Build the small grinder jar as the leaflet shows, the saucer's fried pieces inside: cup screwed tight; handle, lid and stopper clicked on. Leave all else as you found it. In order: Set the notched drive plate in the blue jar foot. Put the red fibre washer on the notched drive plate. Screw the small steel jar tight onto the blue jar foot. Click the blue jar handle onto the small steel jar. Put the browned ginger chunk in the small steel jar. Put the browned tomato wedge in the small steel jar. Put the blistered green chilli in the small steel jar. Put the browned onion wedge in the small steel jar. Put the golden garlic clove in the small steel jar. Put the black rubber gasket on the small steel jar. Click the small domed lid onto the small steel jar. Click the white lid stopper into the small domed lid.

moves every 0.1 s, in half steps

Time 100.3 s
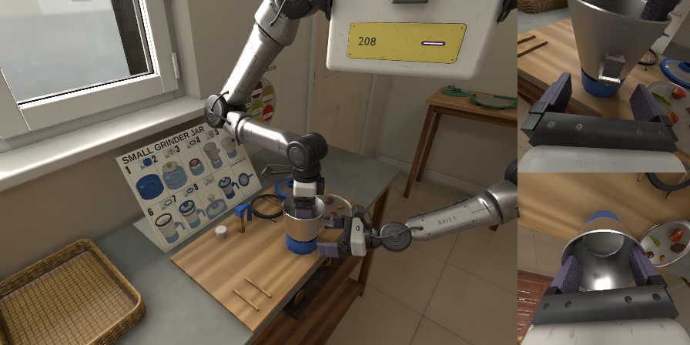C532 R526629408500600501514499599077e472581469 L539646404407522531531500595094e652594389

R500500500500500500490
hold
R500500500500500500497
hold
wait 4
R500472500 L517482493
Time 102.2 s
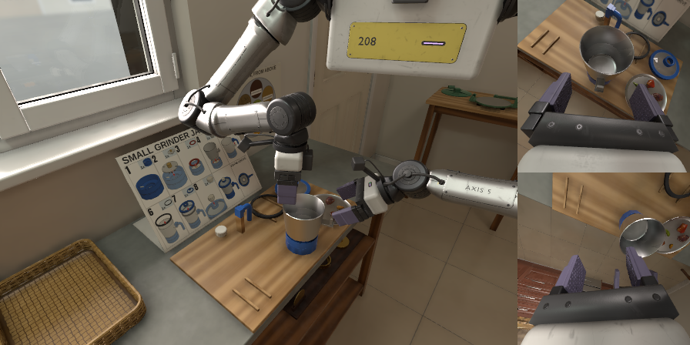C532 R512597386498600496514505599066e458571445 L547618401425561524531500595094e637568334

R455434427496500502500e454438429 L508458500490502472500
R455434427496500502500e463440437 L506468500495502479500
R454434426496500502500e464434441 L501480501495502488500
R454434426496500502500e463428445 L499492501
R452434427496500502500e471428449
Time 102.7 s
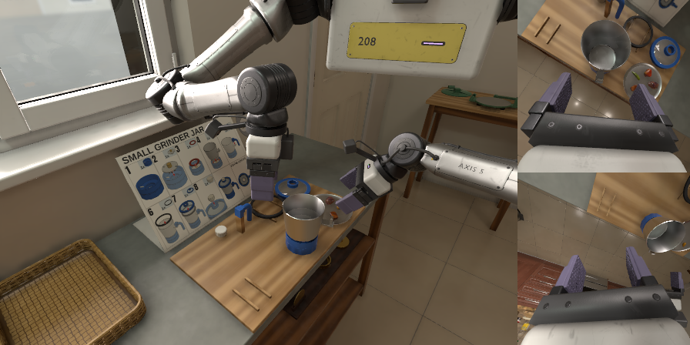C532 R500579366496600492514508599066e447553428 L549611401436574521532501595094e627561327

R455434427496500502500e475430453
R455434427496500502500e481434456
R452434427496500502500e488440460
R454434426494500500500e490436461
R454434426493500502500e495440461
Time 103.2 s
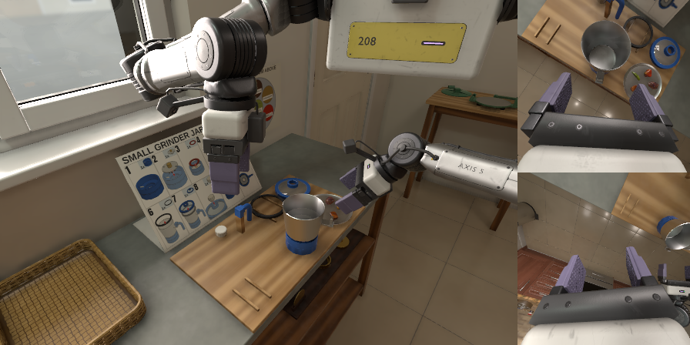C532 R487561346495599488514512598066e442535416 L549611401436574521532500595094e627561327

R452432427494500503500
R455432427496500502500e502446462
R455434427496500502500e504436460
R452434427494500503500
R455434427494500503500
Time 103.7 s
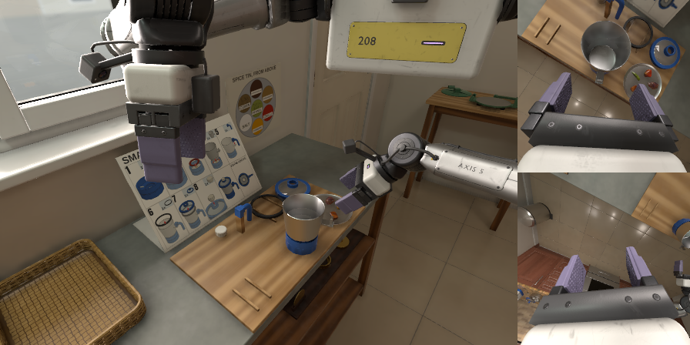C532 R474543326494599484514517598066e443520405 L548610401436574521532500595094e627560327

R457436429494500503500
R461444438
R469458453496500502500
R482476473
R492492488
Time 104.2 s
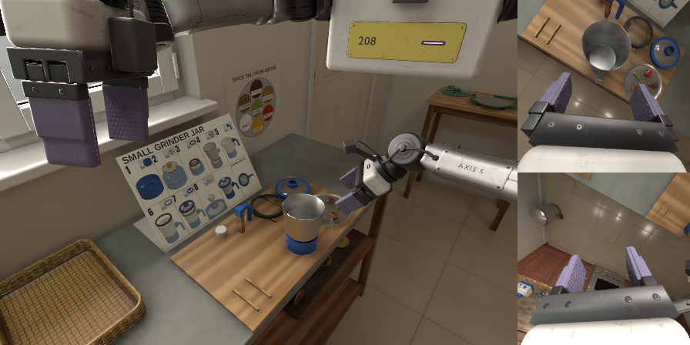C532 R465530312492598481513520597066e448511395 L548611401436574521532500595094e627560327

hold
hold
hold
hold
B499500499
B497501492
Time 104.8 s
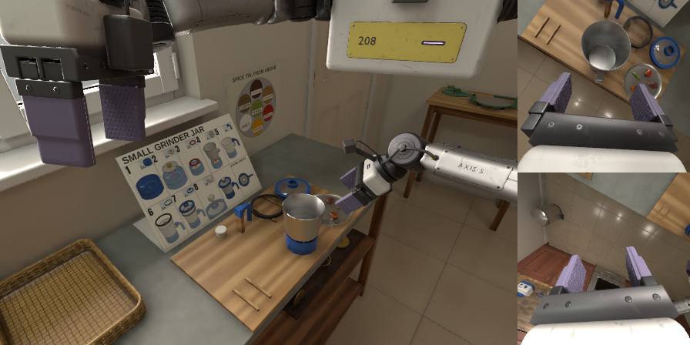C532 R465530312492598481514520597066e448511395 L548611401436574521532500595094e627560327

B493502479
B488503464
B483505452
B479505442
B476504434
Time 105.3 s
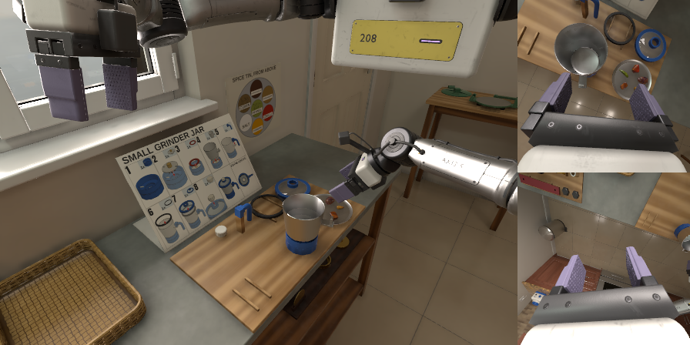C532 R452530340489598482530520593066e449511420 L549611413441574531547500588094e615560327

B474504428
B473503426
B473501427
B474499431
B477498437
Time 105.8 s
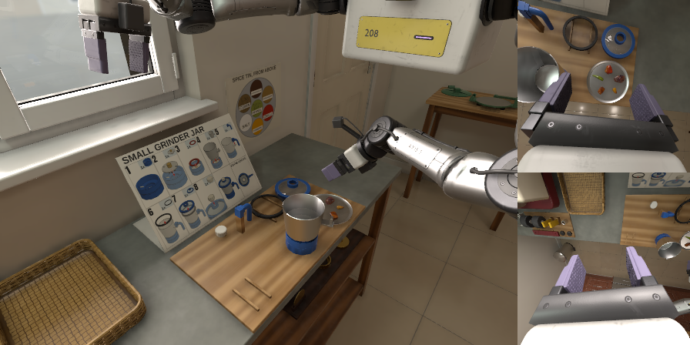C532 R439530390485598486553520582066e458511469 L552611435451574546569500572094e593560334

B481498446
B485497457
B490497470
B494499484
hold
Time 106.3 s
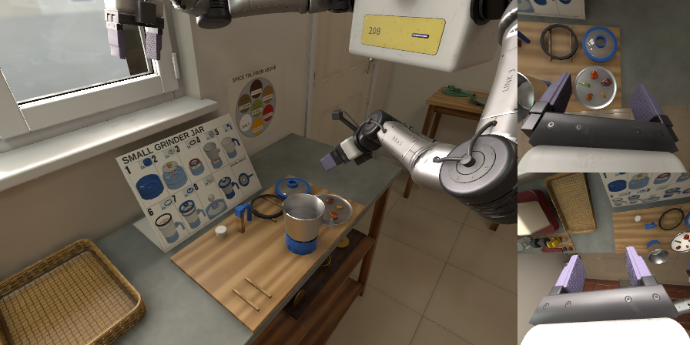C532 R437530415483598488563520575066e467511494 L554611445457574552577500563094e581560342

hold
R499498501
hold
hold
hold
hold
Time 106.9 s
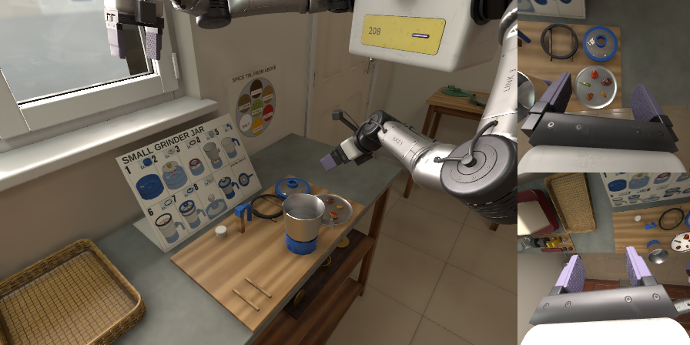C532 R436530414483598488563520575066e466511494 L554611445457574552577500564094e581560341

R500510500e500510500 L500510500e500510500
R500524500e500524500 L500524500e500524500
R500540500e500538500 L501540501e500538500
R500550500e501546501 L500550500e501546501
R500554500e500550503 L500554500e504548501
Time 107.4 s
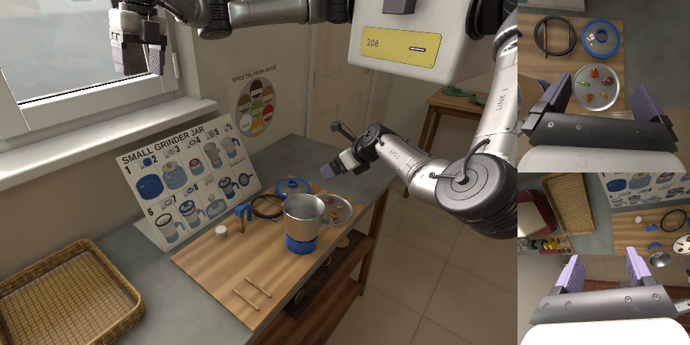C532 R436539414483598488563520575066e466519494 L554620445457574552577500563094e582568342

R500548500e500546500 L500546500e503544500
R500540500e500540500 L500540500e500540500
R500538500e500538500 L500536500e499538499
R500532500e500536500 L500532500e499538499
R500518500e500526497 L500518500e496528499
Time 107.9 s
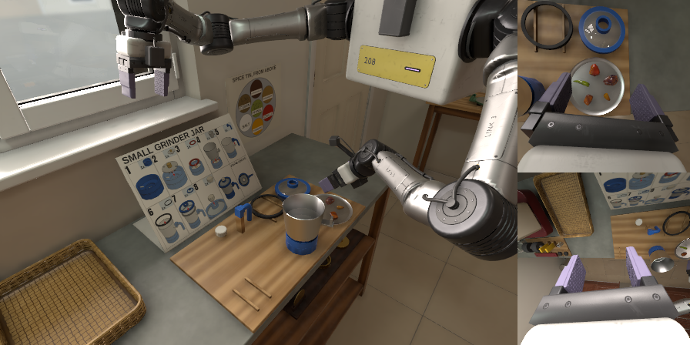C532 R436550414483598488563520575066e467530494 L554630445457574552577500563094e582579342

R500504500
hold
hold
hold
L500498500
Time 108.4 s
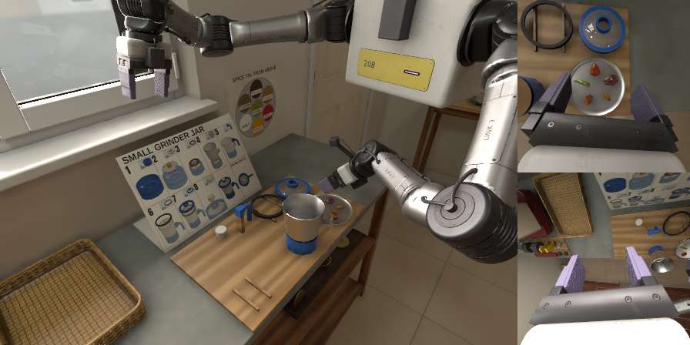C532 R437550414483598488563520575066e466531494 L554630445457574552577500563094e581580341

L499474499
L493446499500496500460
L478434494500486497460
L460438491500476497460
L437456483500462494500
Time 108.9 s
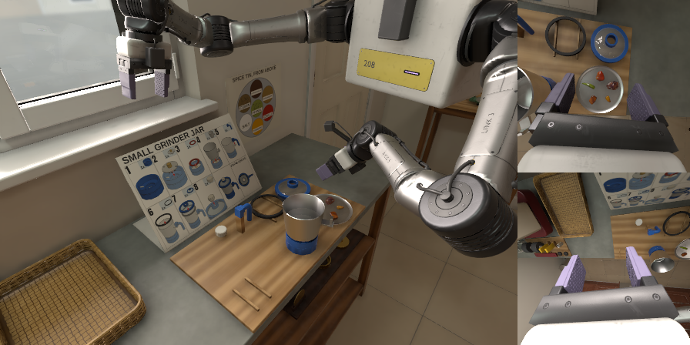C532 R436550414483598488563520575066e466531494 L548616443452575546568499573080e577576341

L420478479501450493465
L412492475501444493500
L411500473498444493500
L409502472498444493500
L410502475500444494500
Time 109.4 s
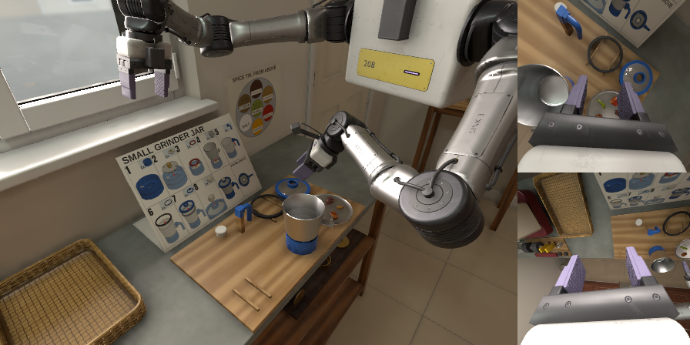C532 R436550414483598488563520575066e466531494 L524615436441579518523496597049e571579348

L412502475501442493500e477520546
L414502473500442492500e474518549
L414502473498444493500
L412502475498444493500
L414502473500442494500
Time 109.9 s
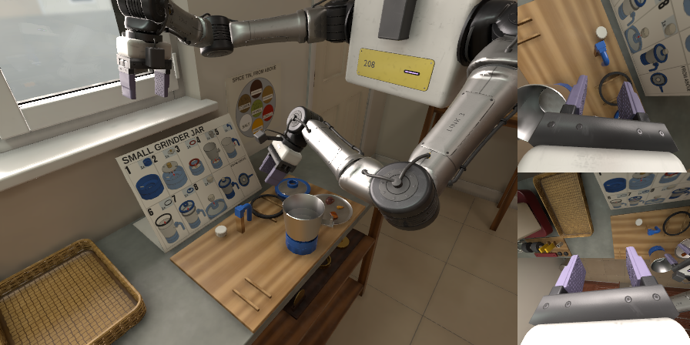C532 R436550414483598488563520575066e466531494 L500615429446583487470496595049e563582361

L415502475500442494500
L418512474500444492500
L424524477500446492500
L443544483500456494500
L463560488498466496500
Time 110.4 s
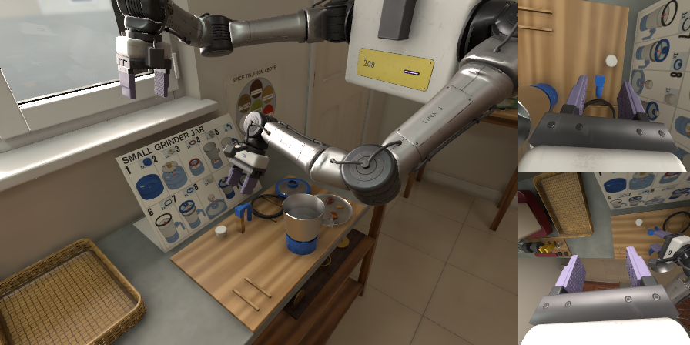C532 R436549414483598488563520575066e466531494 L481622423464587465429499571049e554582378

L483564492499478499500
L493552499500488500500
L500532500
hold
hold
hold
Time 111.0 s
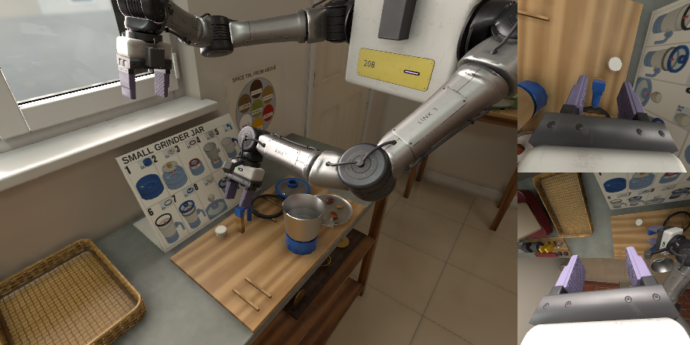C532 R436550414483598488563520575066e466531494 L480631423468587462424500565049e554584385

L503520497499502501500
L507538495500504500500
L508542497
L506536497500502500500
L503532497
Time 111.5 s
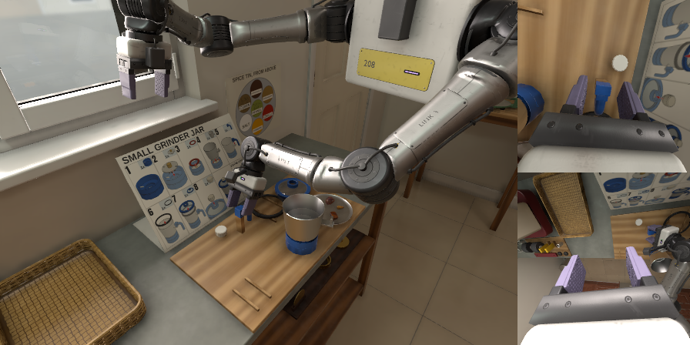C532 R436550414483598488563520575066e466531494 L481639422467587463425500566049e556587385

L501526499
L500516500
hold
hold
L501498501500500500460
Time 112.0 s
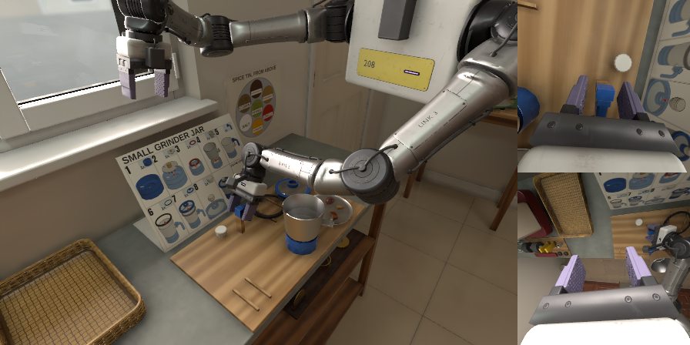C532 R436550414483598488563520575066e466531494 L481643422467587463425500566049e557588386

L500500500500500500460
L500500500500500500460
hold
L500500500500500500460
hold
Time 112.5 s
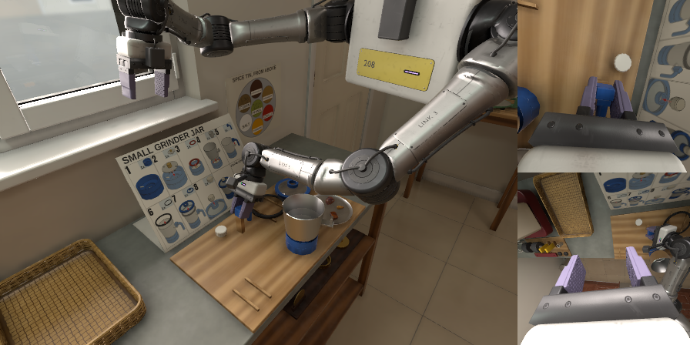C532 R436550414483598488563520575066e466531494 L481643422467587463425500566024e557588386

hold
hold
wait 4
L500476500
L500452500
L497434500
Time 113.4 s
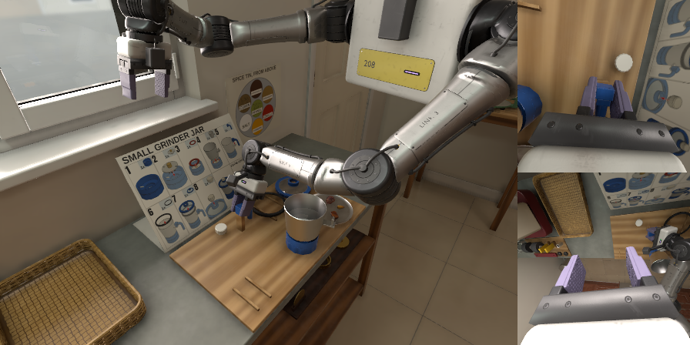C532 R437550414483598488563520575066e466531494 L482639422467587463425500566024e557587384

L494428500
L501432499
L506432500499502499500
L508430497500506500500
L518432492500510500500
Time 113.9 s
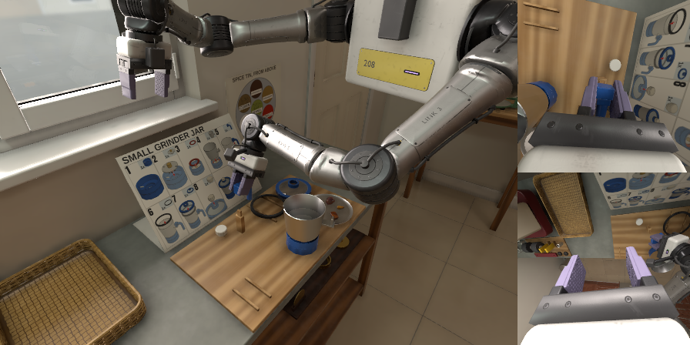C532 R436550414483598488563520575066e466531494 L482620422466587464427500568022e554582379

L537440485500518497500
L554452482500528497500
L572470474500538497500
L590488469500546497500
L599496465501548496500
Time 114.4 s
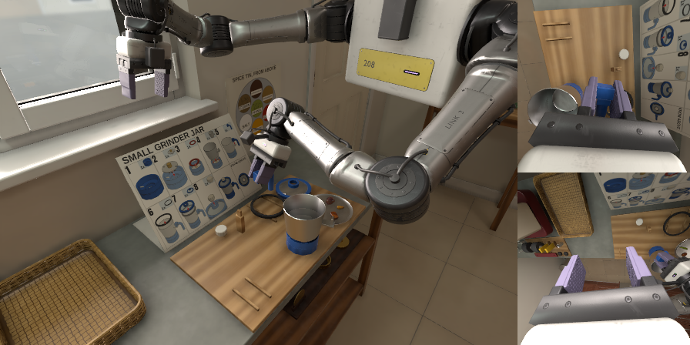C532 R436550414483598488563520575066e466531494 L499609416458587474449501586022e562580360

L602498465501550496500
L602498465501550496500
L603498466501550496500
L603498466501552496500e591476418
L602500468501552496500
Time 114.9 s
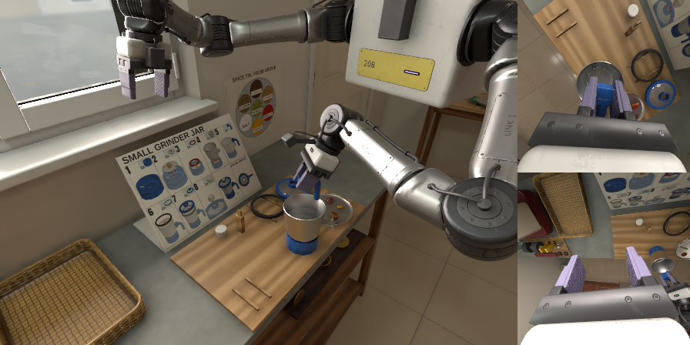C532 R436550414483598488563520575066e466531494 L526607407453588496494501600022e584575336

L600510467501550496500
L592520470501546496500
L571542478501538499500
L546560488501528499500
L522564493501518499500
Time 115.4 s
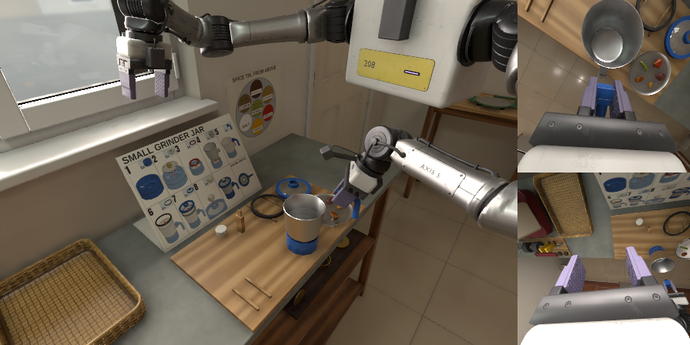C532 R437550414483598488563520575066e466531494 L547616400458589514532500595022e607569323

L507554498
L501530499500502500500
L500510500
hold
hold
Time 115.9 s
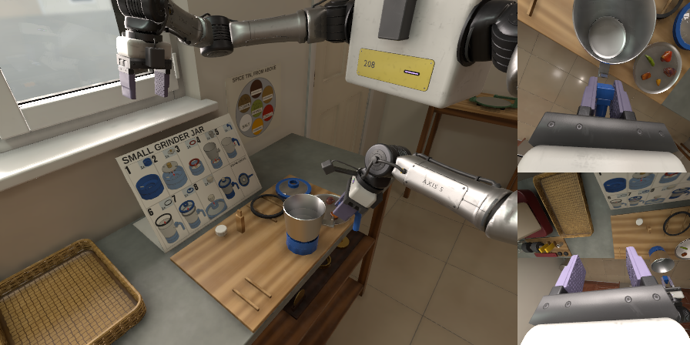C532 R436550414483598488563520575066e466531494 L548623400458589516535500594022e609571323

L490504505500502500500
L479508508500502503500
L478514507
L486520504500500503500
L496524502
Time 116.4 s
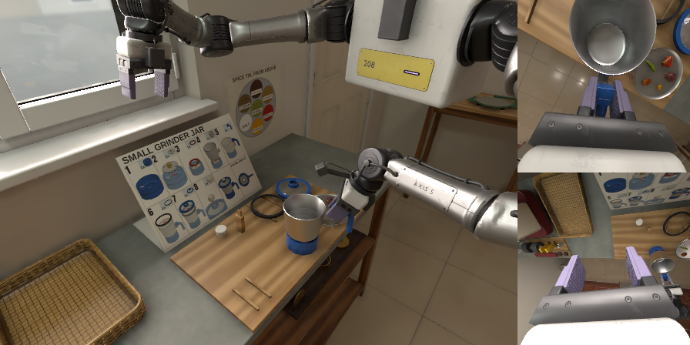C532 R436550414483598488563520575066e466531494 L544626401457589516536500593022e607573325

L499524501
L499526501
L500528500
L501518499
L501506499
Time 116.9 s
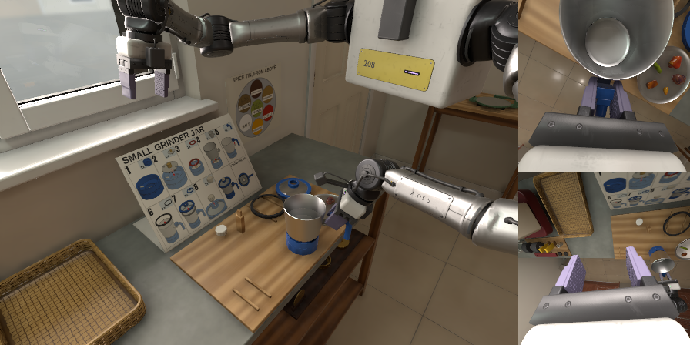C532 R437550414483598488563520575066e466531494 L544632401457589516536500593022e608575326

hold
hold
L500508500
L500516500
L500522500
L500524500
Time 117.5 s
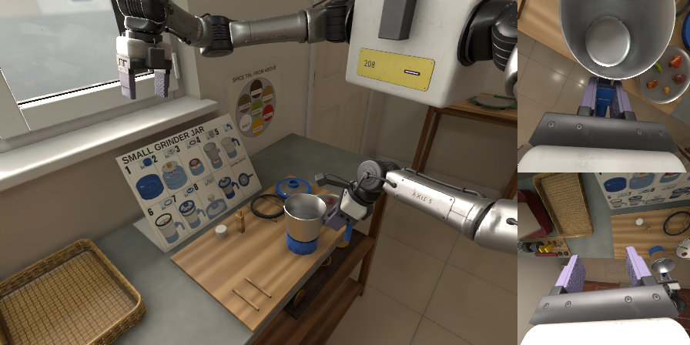C532 R437550414483598488563520575066e466531494 L544633401456588517536500593023e608575326

L499526501
L497524503
L496516502
L499506501
L499504501
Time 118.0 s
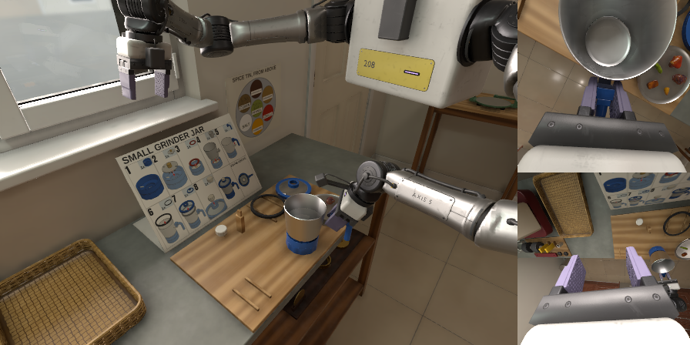C532 R436550414483598488563520575066e466531494 L544633401456588517536500593022e608575326

hold
hold
hold
L500498500
L500492500
L500490500
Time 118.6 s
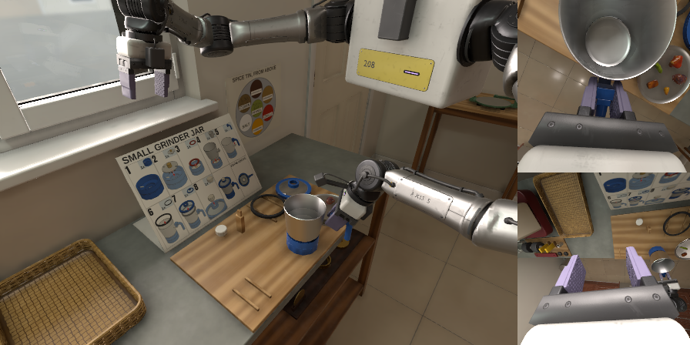C532 R437550414483598488563520575066e466531494 L544633401457589516536501593023e607575326

hold
hold
hold
L499504499
L499508499
